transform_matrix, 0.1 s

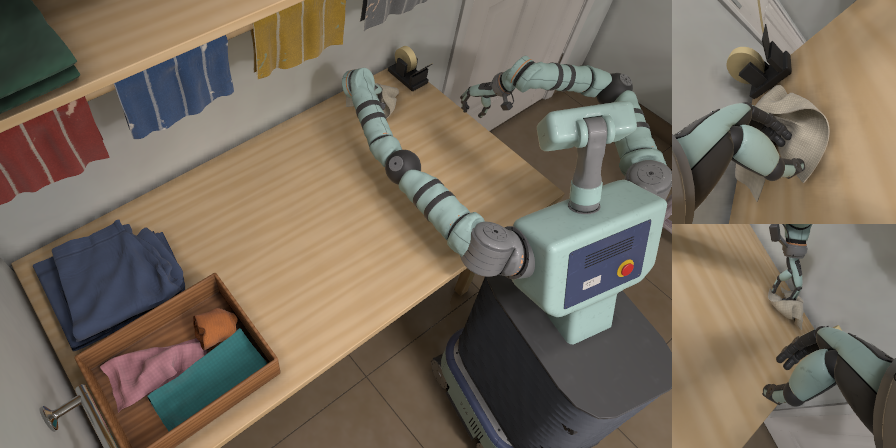R 598 -14 898, 0 0 -100, 84 54 0, 32, tips 12 17 104, 18 62 105, 3 62 105. L 792 207 817, 0 0 -100, -64 77 0, 29, tips 13 -19 104, 17 -60 106, 3 -60 105. Base. Camera -313 839 2052, 51 -24 -83, -40 -91 2
right matrix: -0.543 0.840 0.003 0.598 0.840 0.543 -0.003 -0.014 -0.004 0.001 -1.000 0.898; gripper: 0.032; thumb: 0.012 0.017 0.104; index: 0.018 0.062 0.105; middle: 0.003 0.062 0.105
left matrix: -0.769 -0.639 -0.001 0.792 -0.639 0.769 -0.004 0.207 0.003 -0.003 -1.000 0.817; gripper: 0.029; thumb: 0.013 -0.019 0.104; index: 0.017 -0.060 0.106; middle: 0.003 -0.060 0.105
base: 0.000 0.000 0.000

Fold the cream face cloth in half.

right matrix: -0.543 0.840 0.002 0.598 0.840 0.543 -0.003 -0.014 -0.004 0.000 -1.000 0.898
left matrix: -0.768 -0.640 0.000 0.792 -0.640 0.768 -0.004 0.207 0.003 -0.004 -1.000 0.816; thumb: 0.013 -0.018 0.104; index: 0.017 -0.061 0.106
